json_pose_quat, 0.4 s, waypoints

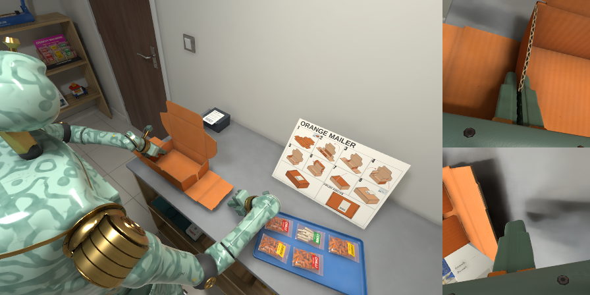R 468 -242 850, 1 71 -70, 0 -70 -71, 0. L 487 203 851, 65 -7 -76, -1 -100 9, 3. Base. Camera 62 -488 1657, 56 43 -71, 62 -78 2
{"right": {"position": [0.468, -0.242, 0.850], "rotation": [0.388, -0.922, 0.001, -0.004], "gripper": 0.000}, "left": {"position": [0.487, 0.203, 0.851], "rotation": [0.042, 0.938, 0.011, 0.345], "gripper": 0.003}, "base": [0.000, 0.000, 0.000]}

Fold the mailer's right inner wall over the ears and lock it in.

{"right": {"position": [0.471, -0.201, 0.851], "rotation": [0.396, -0.918, 0.001, -0.002]}, "left": {"position": [0.487, 0.203, 0.850], "rotation": [0.042, 0.937, 0.011, 0.346], "gripper": 0.000}}
